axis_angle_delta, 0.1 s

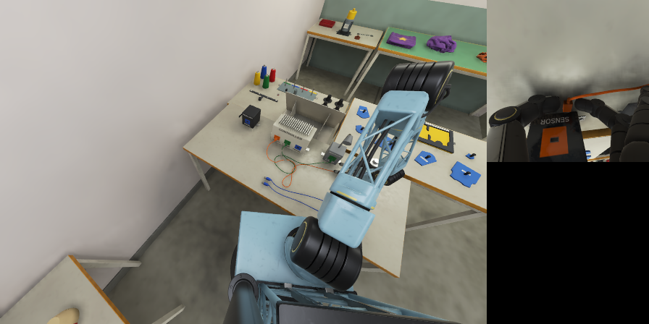R 524 -453 8, 37 -9 -93, 52 85 12, 22, tips 0 -24 158, 30 125 157, 0 21 160, -30 123 159. Base. Camera 8 210 932, 53 5 -85, 9 -100 0

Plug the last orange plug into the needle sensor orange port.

position: -0.1 0.3 -0.5; rotation: 0.90 -0.37 -0.24 0.7; gripper: 1.9; thumb: 0.0 0.2 0.1; index: 0.0 0.0 0.0; middle: 0.0 -0.4 0.0; ring: 0.0 0.2 -0.2
base: 0.0 0.0 0.0
